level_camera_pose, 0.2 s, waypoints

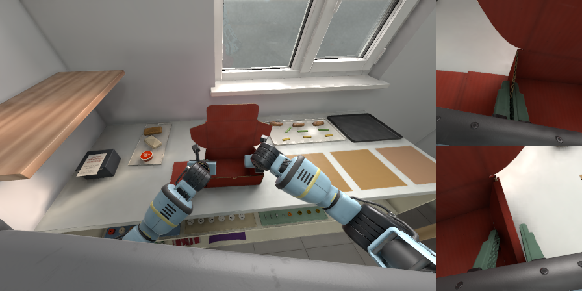R 170 544 408, 9 86 50, 100 -8 -5, 34. L -60 539 415, 4 63 78, 100 0 -5, 2. Base. Head 5 46. Camera 586, 0 72 70, 100 0 0
R543636352509586550600492495034 L485635354504563578600500495002 B500500500 E500500

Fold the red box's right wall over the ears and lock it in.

R544638352510586550599491495027 L485637354505564577600500494001 E500499
